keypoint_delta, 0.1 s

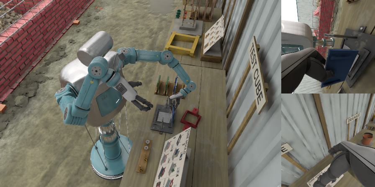R 2 662 604, 65 65 40, 34 22 -91, 96, tips 15 -12 123, 21 106 124, 4 106 125. L 217 1284 1024, -15 77 -62, 98 1 -22, 0, tips 16 -35 124, 16 -55 125, 6 -45 63. Base. Camera 1421, -2 73 68, 100 2 0

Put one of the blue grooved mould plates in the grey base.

R499500500500499501500499501 L500508500495500501504500499t501471487i506529484m500500500 B500500500
